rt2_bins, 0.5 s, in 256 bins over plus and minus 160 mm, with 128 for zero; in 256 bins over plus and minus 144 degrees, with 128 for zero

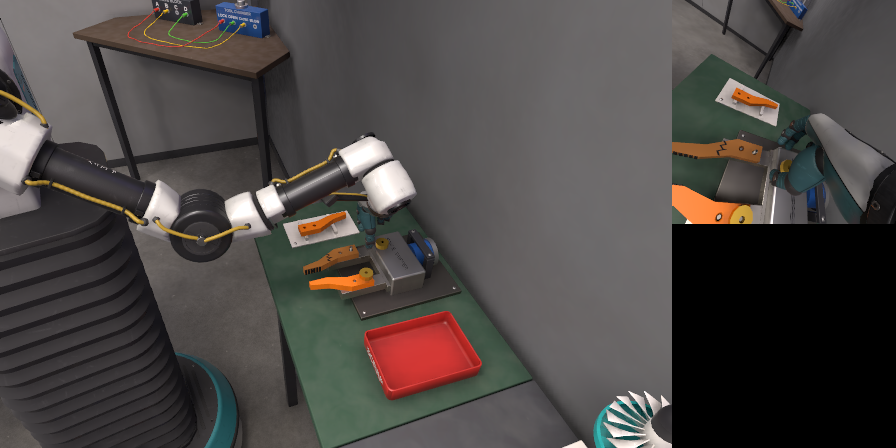R 590 -282 103, 1 0 -100, 40 92 1, 39, tips 15 20 124, 24 74 125, 6 74 125, -10 40 66, -21 39 59. Base. Camera 180 -894 751, 37 67 -65, 88 -47 1

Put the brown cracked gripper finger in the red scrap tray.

0 93 140 110 128 129 139 149 128 128 128 128 128 128 128 128 128 128 128 128 128 128 128 128 128 128
